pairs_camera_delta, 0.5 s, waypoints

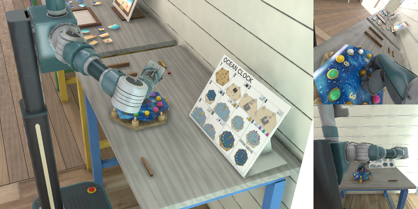R -65 -13 1834, 1 83 55, -38 -51 77, 1, tips 17 34 106, 19 56 108, 7 45 63, -10 43 57, -22 41 51. Base. Camera 1049, 0 -83 -55

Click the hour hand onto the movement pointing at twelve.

position x=-1 y=+1 z=+1 rotation rx=+0.0 ry=+0.1 rz=+0.0 grip=-1 thumb thumb_x=+2 thumb_y=+3 thumb_z=-1 index index_x=+1 index_y=-4 index_z=-2 middle middle_x=+0 middle_y=+0 middle_z=+0 ring ring_x=+0 ring_y=+0 ring_z=+1 little little_x=+1 little_y=+0 little_z=+1 | base forward=+0 left=+0 turn_left=+0.0
